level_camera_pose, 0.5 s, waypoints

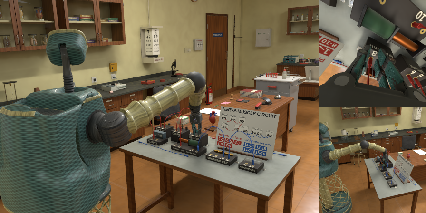R 249 692 1972, 9 98 19, -88 -1 47, 22. Base. Camera 817, -1 24 97, 100 4 0
R562673743509598519412499547022 B500500500

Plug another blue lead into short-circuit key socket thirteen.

R559632733499599484400500505022
